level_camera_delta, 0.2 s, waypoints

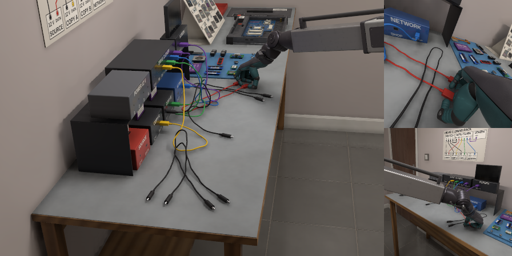R 173 780 1836, -16 96 -21, -69 4 72, 12, tips 17 26 104, 17 69 104, 6 36 87, -9 32 78, -18 32 70. Base. Camera 777, -2 46 89, 100 4 0

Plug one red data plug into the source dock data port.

R501502500499500500494t500505500i500496501m500500500r499499499l500500501 B500500500
